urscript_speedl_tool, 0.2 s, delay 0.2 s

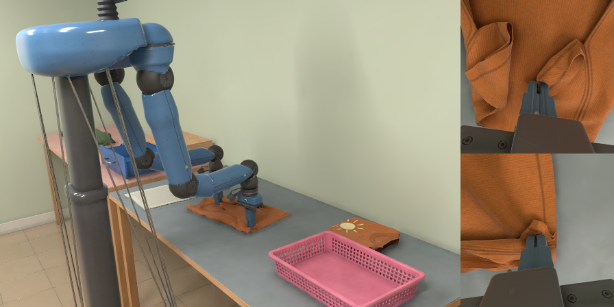R 38 732 1681, 0 100 0, 70 0 -71, 2. L -97 732 1945, 0 100 0, -71 0 -70, 3. Base. Camera 759, -2 25 97, 100 6 0

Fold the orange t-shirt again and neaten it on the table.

speedl(in_tool([0.046, 0.003, -0.001, 0.00, 0.00, 0.00]), a=5) # right
rq_move(255) # right
speedl(in_tool([0.002, 0.001, 0.005, -0.01, 0.04, 0.00]), a=5) # left
rq_move(239) # left
set_base([0.000, 0.000, 0.00])
